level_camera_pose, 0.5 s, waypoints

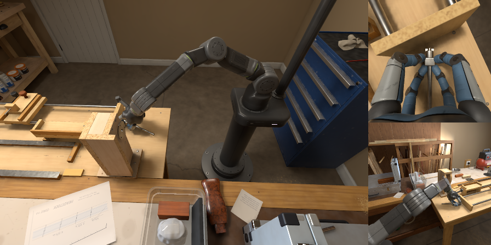R -272 682 578, -48 84 25, 85 38 35, 22, tips 0 -23 146, 21 3 145, 1 15 145, -15 -1 145. Camera 1560, 1 76 65, 100 -1 0
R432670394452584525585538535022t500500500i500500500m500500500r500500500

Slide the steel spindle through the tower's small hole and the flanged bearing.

R432666394452584525585538535007t500510496i488492494m499488494r512501494
